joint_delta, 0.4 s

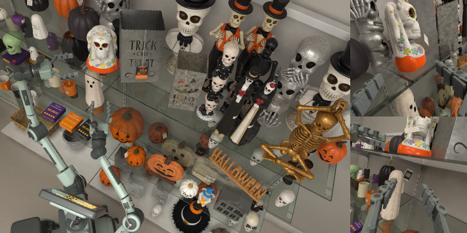R joints 131 -15 -55 76 -119 37 57, 267 413 1316, 19 97 14, 98 -19 0, 58. L joints 36 134 33 44 -58 87 -15, 184 589 1431, 100 10 0, 10 -100 0, 116. Torso joints 136. Camera 193 -443 2412, 30 52 -80, 94 -30 16

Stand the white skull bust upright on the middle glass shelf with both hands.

R494502498510489501510500 L511489503520488499509500 T525
